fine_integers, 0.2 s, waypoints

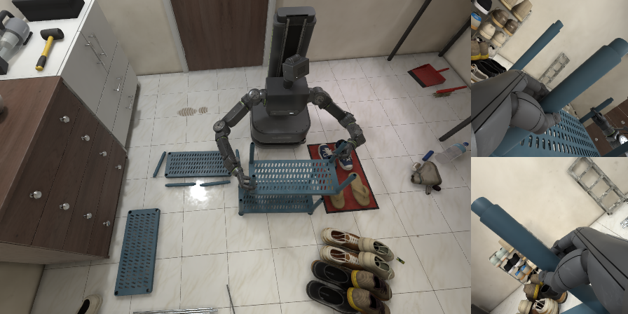R 699 -233 458, 32 95 0, 95 -32 0, 3, tips 12 30 103, 18 47 104, 4 44 104, -9 37 47, -18 35 43. L 508 233 457, 7 -100 0, -100 -7 0, 3, tips 13 -31 103, 19 -48 104, 5 -44 104, -8 -37 48, -18 -35 43. Base. Camera 1137 -308 1559, -49 -2 -87, 0 100 -3
69896,-23254,45819,-14491,-10310,-14459,326,1185,2974,10298,1817,4723,10399,438,4397,10359,-902,3662,4693,-1839,3481,4273,50793,23336,45717,12623,-11761,12578,284,1283,-3083,10333,1913,-4821,10438,511,-4434,10433,-821,-3657,4782,-1814,-3488,4330,0,0,0

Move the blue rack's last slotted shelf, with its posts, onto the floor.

69976,-23440,46003,-14481,-10321,-14468,0,1667,6127,8616,1665,3193,9719,416,3154,9585,-915,3656,4649,-1798,3487,4280,50800,23629,45802,12607,-11767,12616,0,1615,-6190,8633,1675,-3041,9619,326,-2910,9452,-816,-3627,4718,-1790,-3491,4327,-177,-233,1
